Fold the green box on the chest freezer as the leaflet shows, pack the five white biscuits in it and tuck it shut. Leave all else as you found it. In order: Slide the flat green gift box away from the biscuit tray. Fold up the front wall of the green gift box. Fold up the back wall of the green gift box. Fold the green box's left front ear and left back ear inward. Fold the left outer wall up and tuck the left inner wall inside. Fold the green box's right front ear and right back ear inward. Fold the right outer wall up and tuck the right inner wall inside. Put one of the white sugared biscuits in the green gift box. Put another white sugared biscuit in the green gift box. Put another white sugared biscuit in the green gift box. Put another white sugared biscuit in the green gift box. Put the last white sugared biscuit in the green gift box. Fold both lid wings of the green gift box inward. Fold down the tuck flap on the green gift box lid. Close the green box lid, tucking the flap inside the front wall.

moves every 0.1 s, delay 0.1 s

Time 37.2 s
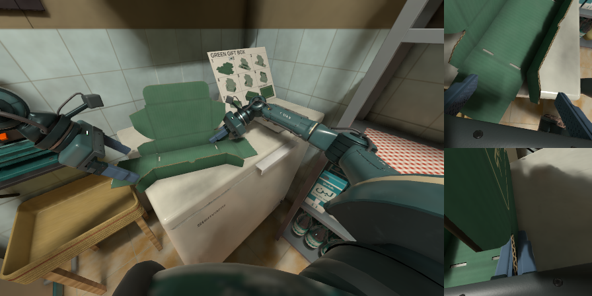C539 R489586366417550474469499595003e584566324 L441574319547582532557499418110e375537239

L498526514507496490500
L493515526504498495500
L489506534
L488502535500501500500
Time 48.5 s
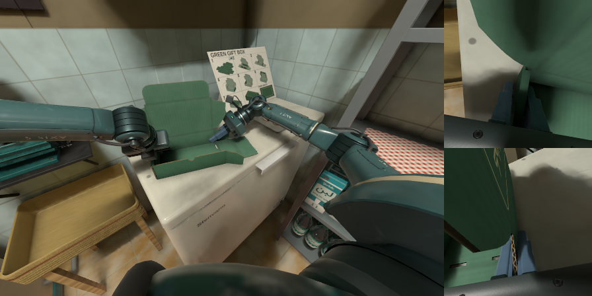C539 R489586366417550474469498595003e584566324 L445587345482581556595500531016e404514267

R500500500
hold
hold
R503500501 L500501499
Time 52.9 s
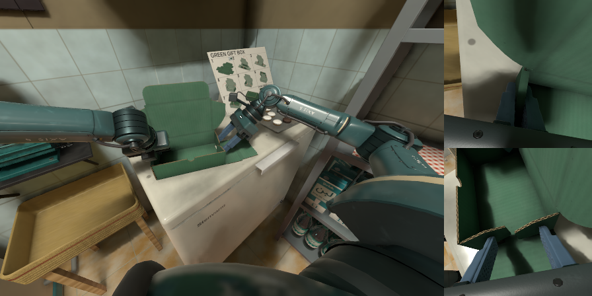C539 R498582354430570486479499598065e597558318 L445587345482580557595500531009e404514267

R478501492499497503500
R478501493499497503514
R486501496
R495500499500499500460
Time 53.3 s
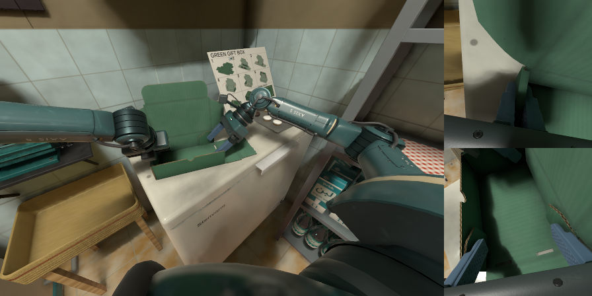C539 R490582351429568483476499597091e592560321 L444587346481580556595500532009e404514267

R504497501500499500490
R512494504500500500460 L501505500
R518492505500500500460
R520491506499501500460
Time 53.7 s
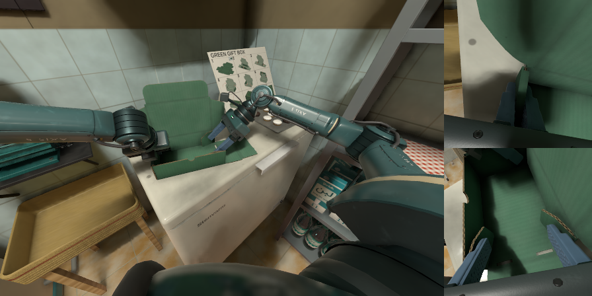C539 R494580352429568483476499597081e594559320 L445587346482580557595499532009e404514267

R527488507496505499460
R536484508493510497460
R542482509492512495460
R543481509491513495460
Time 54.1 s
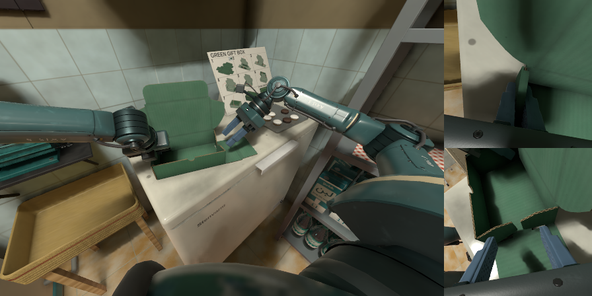C539 R508574355429569485487508599052e602555315 L445587346482580557595500531009e404514267

R538485510490514496460
R531491510489515496460
R523495510489515497466
R518497509490515499500
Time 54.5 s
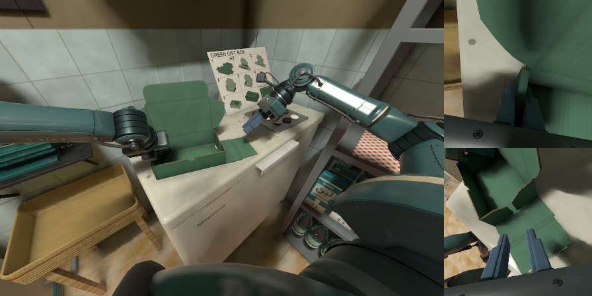C539 R521569358430571489506521597021e606551311 L445587346482580557595500531009e404514267

R515499508490514499500
R514500509490514499500
R514501510490515499500
R514501510490515499500
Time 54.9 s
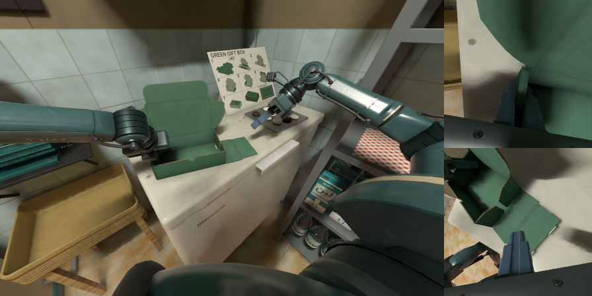C539 R528569363429570494529537588000e610549307 L445587346482580557595500531009e404514267

R514501509490515499500
R514500509491514499500
R509500506494509499500
hold
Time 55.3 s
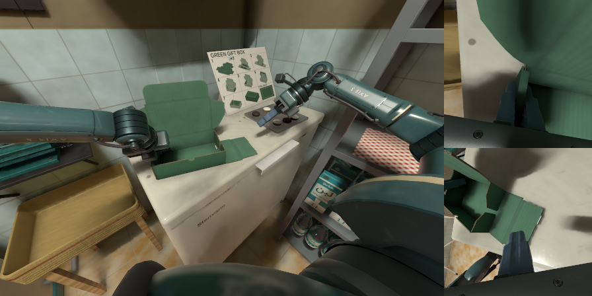C539 R533569366429570498544547577000e612549305 L445587346482580557595500531009e404514267

hold
hold
hold
R500509504496506501500 L499505499501500495500
R501517509492513501500 L498505499503500490500e485505491
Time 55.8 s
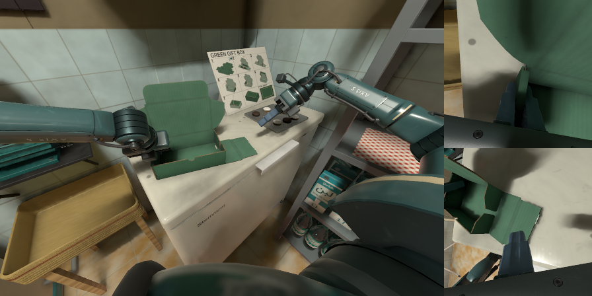C539 R534569366429570499545548575000e612549305 L445587346482580557595499531009e404514267

R501521510489516501500 L497505499504500487500
R500521510490516501500 L498505499503500488500
R495522507491514501500 L498505500502500493500
R487522503493511501500 L499505500
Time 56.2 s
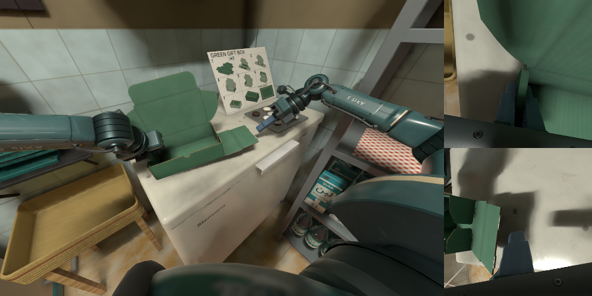C539 R533579370428569505560559553000e612550304 L444587345496579562593481531009e396517262

R477518497496506501500
R469513491
R466507489e493502509
R468503490
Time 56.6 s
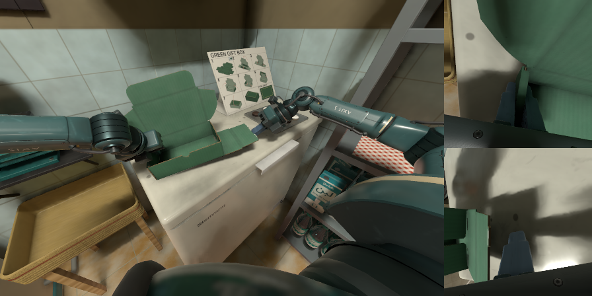C539 R521584367427568506562562548000e610551306 L444587345496579562593481531009e396517262

R479498494 L500505500498500505500
R489497497 L501505500496500510500
R494495499 L502505501495500513500
R494494499 L502505501495500512500
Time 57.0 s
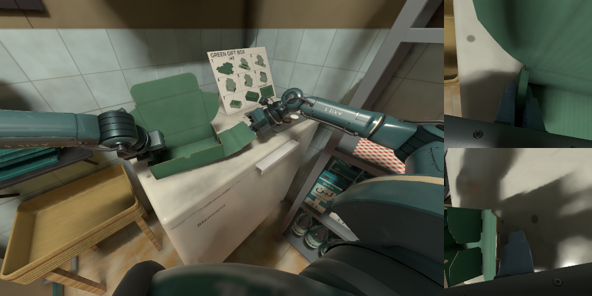C539 R515583366427568506562562548000e608552308 L445587345489580559594490531009e399516264

R488491497 L501505500497500508500
R482488495
R477487493
R477486493500500499520
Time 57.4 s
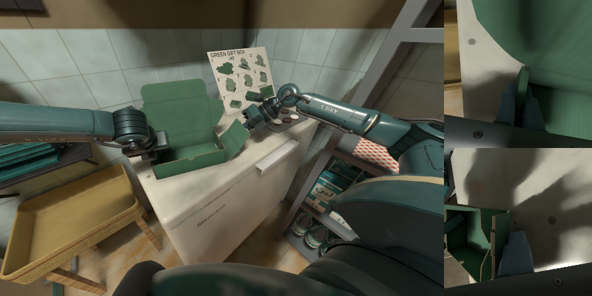C539 R508578364427568507562562548000e605552312 L445587346482580557595499532009e404514267

R477485493
R479485494500500500540
R483493494500500501536
R487503494
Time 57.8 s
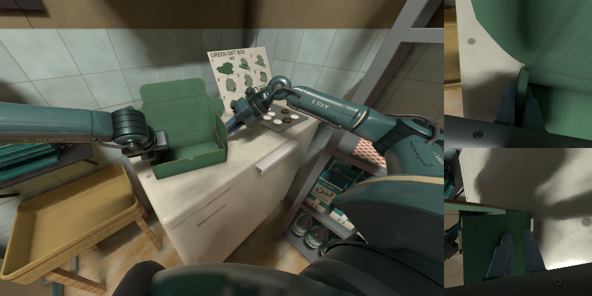C539 R501573361428569506563562548021e602552315 L445587345483580557595498531009e404514267

R488509492
R485511489500499500500
R483511489501500498500
R487512493504502495500
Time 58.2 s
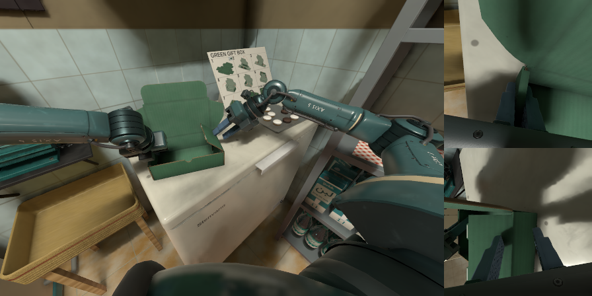C539 R496576358428569508563561548043e600553317 L444587345482580557595500531009e403514267

R492512497507505490500
R496509501509507487500
R498507502511508486500
R499507503511508486500
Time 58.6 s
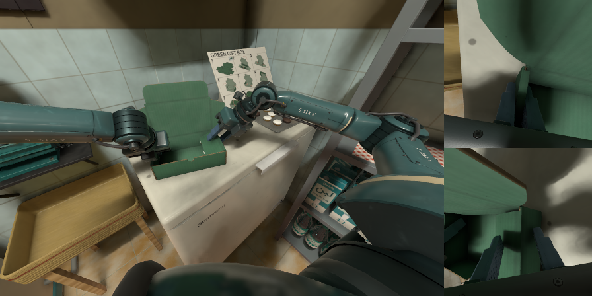C539 R493579357441577523576543548044e595552321 L445587345482580557595500531009e404514267

R499507504511509486497
R499507506511509486500
R500507508512510486495
R501508509511510487489
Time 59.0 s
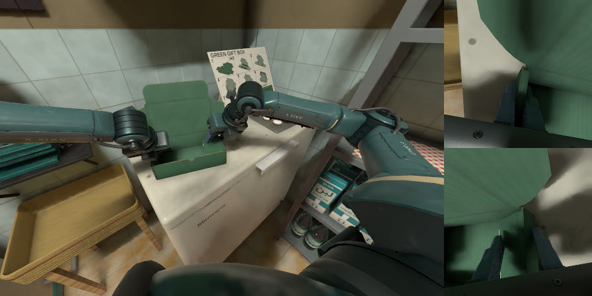C539 R492580359458582540587523544038e590551324 L445587346482580557595500531009e404514267

R501508509511510487500e476496512
R501507509511509488490
R502505508507506492470
R503504505
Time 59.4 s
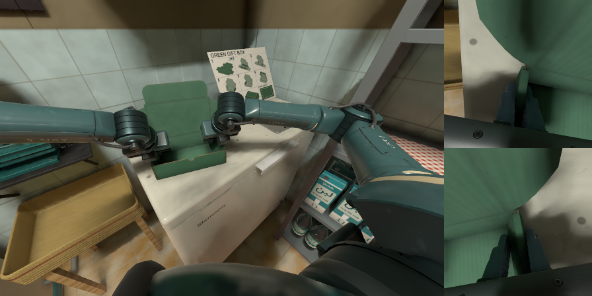C539 R493583362478579557594502533023e580550329 L445587346481580557595500532009e404514267

R505504505
R504505504
R503505504
hold
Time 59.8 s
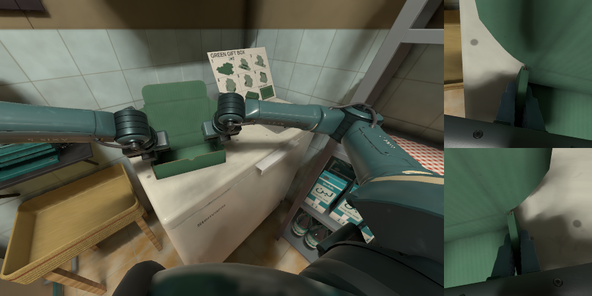C539 R494583363479579558594501533009e580550329 L445587346480580557594500533009e405514268

hold
hold
R502509503499502499507
R502514502
R502519502
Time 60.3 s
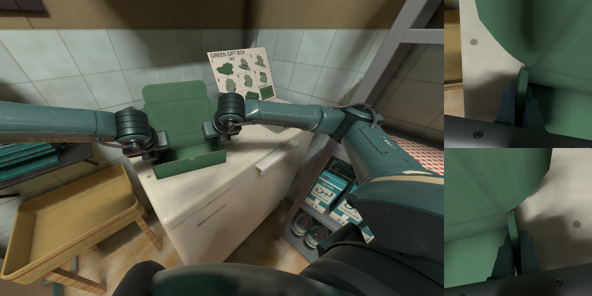C539 R494584363479579558594501533010e580551329 L445587346481580557595500533009e405514268

R502519502499501500507
R502518502
R501520502
R501524502
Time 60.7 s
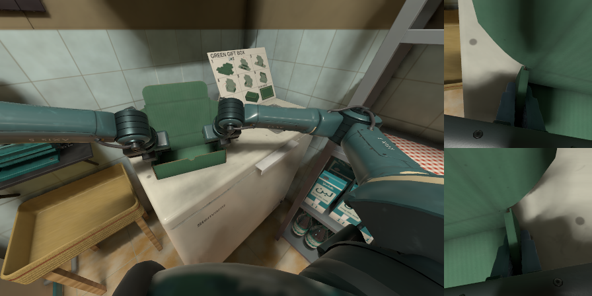C539 R494587363479580556594501533010e580552329 L445587346481580557595500533009e405514268

R501526503
R502526503
hold
hold
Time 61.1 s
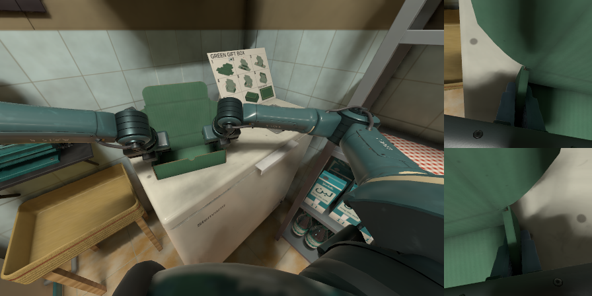C539 R494588363480582553594501533010e580552330 L445588346481580557594500533009e405515268

R501523505506501501500
hold
R501522505506501501520
R501515505
R501507505
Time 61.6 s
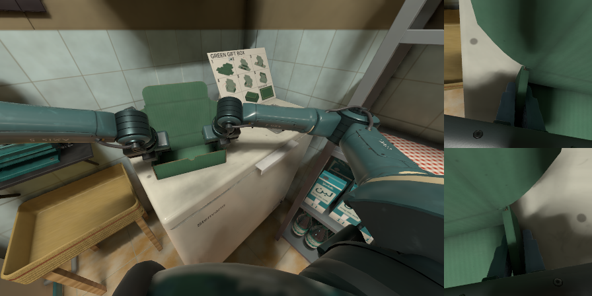C539 R494588363481583553594501533020e580552330 L445587346480580557594500533009e405514268

R501498505
R501489504506501502527
R502471497e502487500
R505456489e504479499 Le501500501
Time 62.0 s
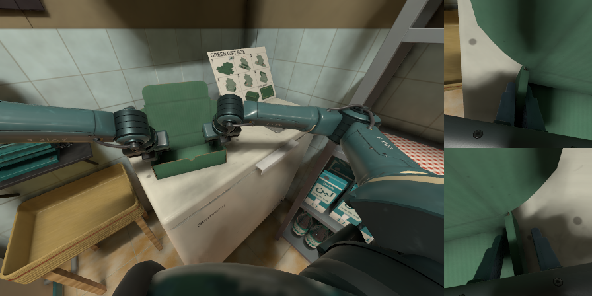C539 R495581362481580556595501532048e580549329 L445586345481580557595500532009e404514267

R514455487501500500500
R525464490498500499500 L498504500499500500500
R538479495495500498500 L491504500499496500500
R547490502493501498500 L481503499499492500500
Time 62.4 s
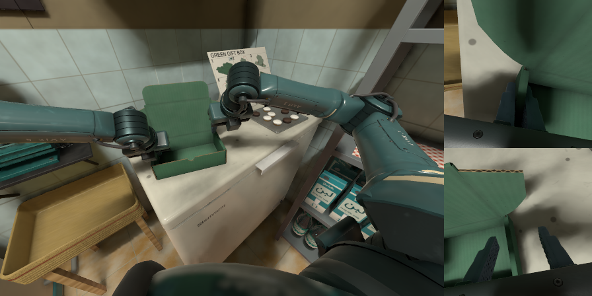C539 R502567358481581555595500532057e584543328 L445587346481580557595500532009e405514267

R548499514493505498500 L476502499499489500500
R544504526494509499500 L477502499499490500521
R541508534494511499500 L485502500499494500500
R541509537494512500500
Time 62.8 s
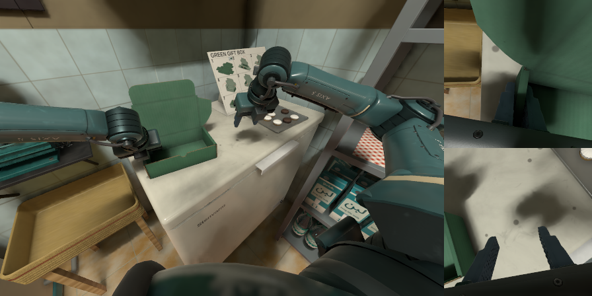C539 R522567365487586549597501524057e597543319 L436588345474581553590500544016e403514266

R540508538495513500500 L499500500500499500500
R540509539495513499500
R539509539495512499500
R539509538495512499500e497498503 L501497499e500500500
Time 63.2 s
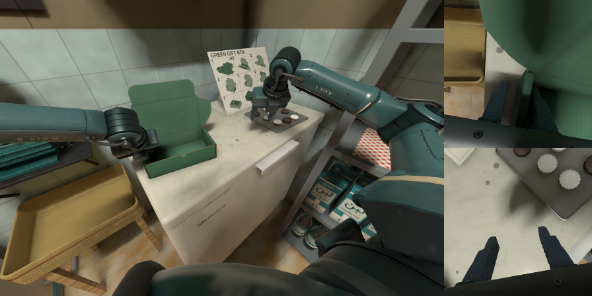C539 R542571383497591542600502503057e600545317 L435588345473581553589500545030e402514266

R539508538495513499500e493497505 L504480493e500487493
R540508539495513499500 L506463487500501500510e499477485
R539508539495512500500 L502458482498502500500e494477479
R536508536495511500500 L494465479494504500500e489483477
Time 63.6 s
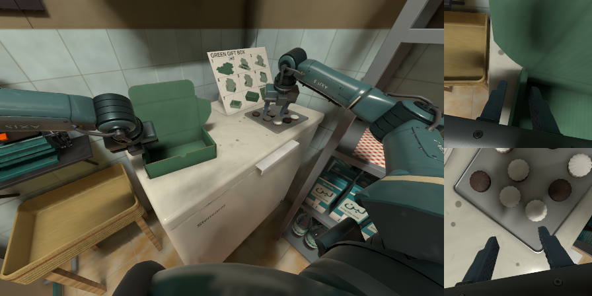C539 R557574398503594535599501487057e598544319 L437577341474581553590500545037e402509263

R522505523497507499500 L481475476490506499500
R508501509500503499500 L473483474487509499500
L471485477486511500500
L475485483486512500500
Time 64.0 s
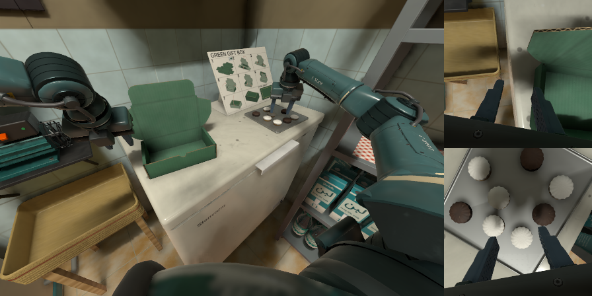C539 R565576406506595531598501478057e593544323 L427566330480589541594506532040e393505249

L483488491489513501500
L490491496492515501500
L494493499494517502500
L495492501495518502500
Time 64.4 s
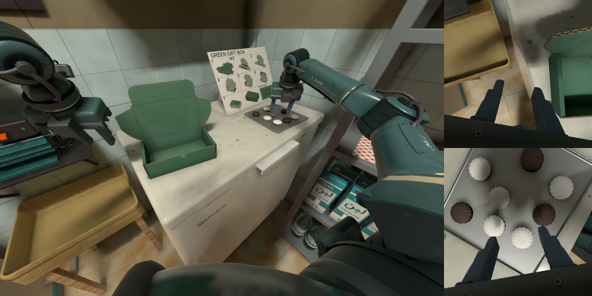C539 R565576406506595531598501478057e592544323 L422562327486594533599510513040e390506246

L495491502494517502500
L495491503494517501500
L496491503494517501500
L495491503495517502500
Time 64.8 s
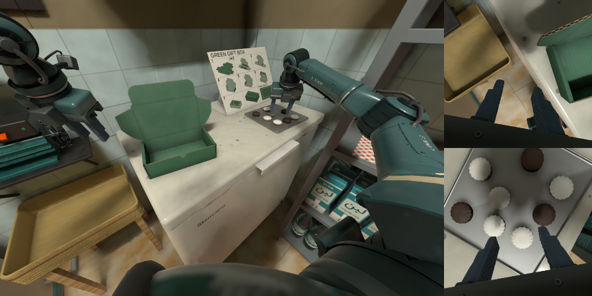C539 R565576405506595531598501478057e592544323 L420558328492596528598512487040e389508247

L496490504495517502500
L496491504494517501500
L496491504494517501500
L495490503495517502500
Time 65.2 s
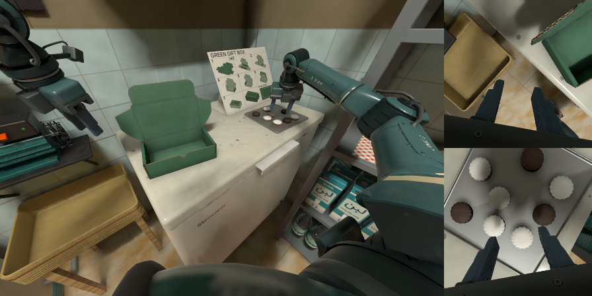C539 R565576405507595531598500478057e593544323 L418554330497598521592511462040e390509249

L496490503495518502500
L496491503495516501500
L497495502496510501500
hold
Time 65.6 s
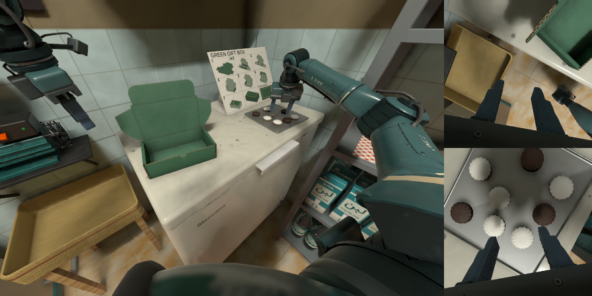C539 R565576405507595531598500478057e593544323 L416550331499599514579509440040e393509254

hold
hold
R501512498500500500497
R502523496
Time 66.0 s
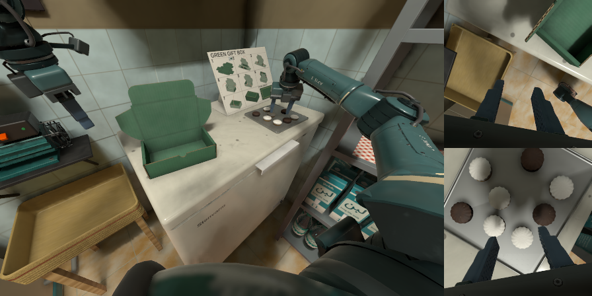C539 R565577405506595531598501478055e593544322 L416550331499599514579509440040e393509254

R502526496500500500497
R500520498
R500514499500500500497
R500509500
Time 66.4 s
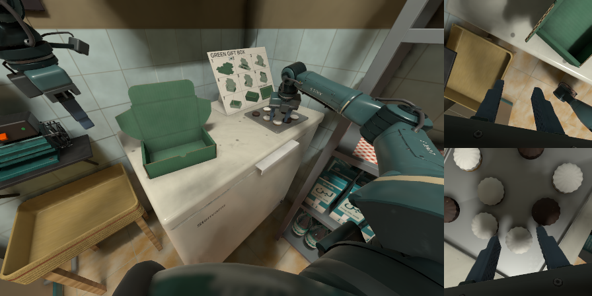C539 R565586404507595531598500478049e595547321 L416550331499599514579509440040e393509254

R500505500500500500497
hold
R500500500500500500497
hold
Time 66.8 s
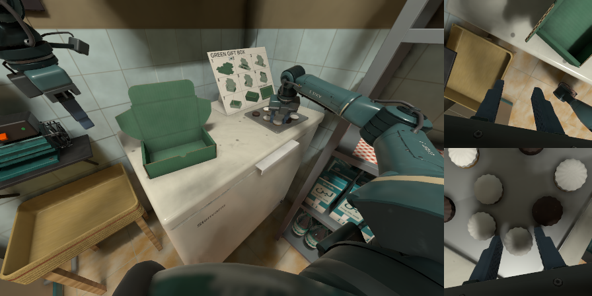C539 R565587404507595531598500478043e595547321 L416550331499599514579509440040e393509254

R500500500500500500497
hold
R500500500500500500497
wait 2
R500481500500500500497
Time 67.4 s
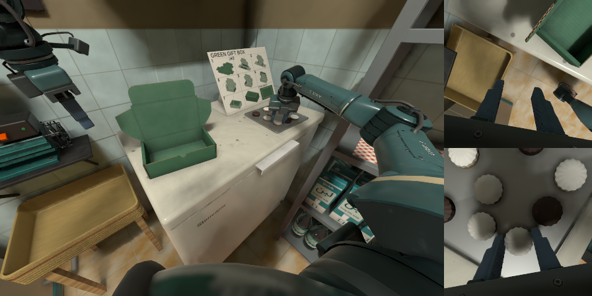C539 R565587404507595531598500478039e595547321 L416550331499599514579509440040e393509254

R498464499
R488462491500497500500
R478474483500493500500
R468485474500489500500
